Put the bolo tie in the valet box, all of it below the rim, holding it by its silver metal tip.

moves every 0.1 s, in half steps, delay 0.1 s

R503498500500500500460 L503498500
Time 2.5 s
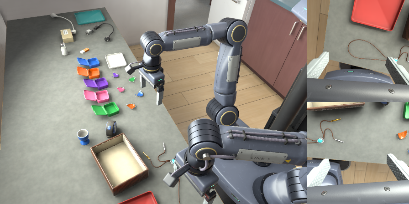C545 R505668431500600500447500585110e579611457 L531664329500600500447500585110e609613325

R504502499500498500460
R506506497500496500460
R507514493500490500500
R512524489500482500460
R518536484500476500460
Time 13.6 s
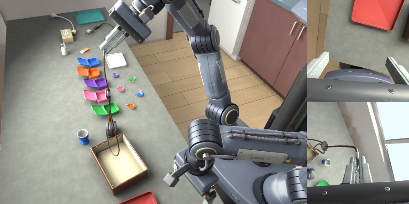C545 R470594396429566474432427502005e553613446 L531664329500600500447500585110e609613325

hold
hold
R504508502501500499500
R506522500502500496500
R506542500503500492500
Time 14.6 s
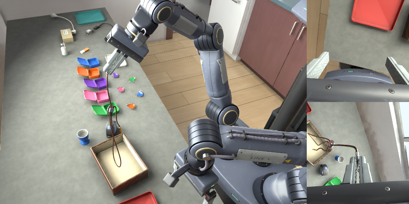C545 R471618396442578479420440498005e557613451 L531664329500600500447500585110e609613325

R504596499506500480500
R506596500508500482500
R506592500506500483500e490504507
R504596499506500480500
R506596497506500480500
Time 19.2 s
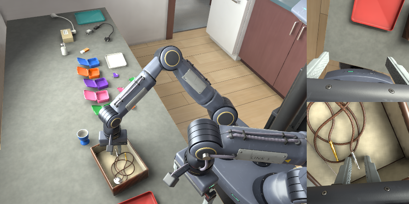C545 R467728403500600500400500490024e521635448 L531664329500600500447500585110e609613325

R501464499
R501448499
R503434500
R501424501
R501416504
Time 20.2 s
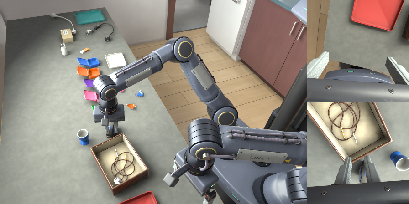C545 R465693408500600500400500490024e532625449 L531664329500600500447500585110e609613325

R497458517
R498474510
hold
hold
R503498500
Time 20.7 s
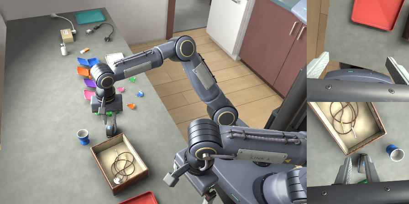C545 R464686410500600500400500490024e532625449 L531664329500600500447500585110e609613325

hold
hold
hold
R503498500
R504498502
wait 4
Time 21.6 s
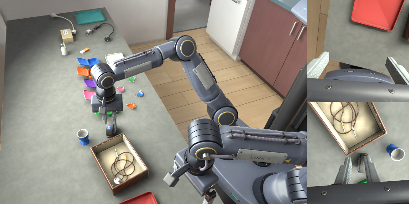C545 R464686410500600500400500490024e533625449 L531664329500600500447500585110e609613325

hold
hold
hold
hold
hold
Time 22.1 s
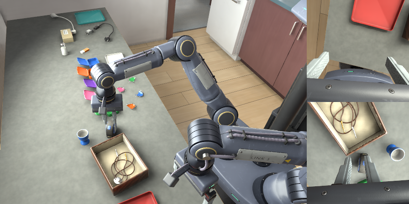C545 R464686410500600500400500490024e533625449 L531664329500600500447500585110e609613325

done
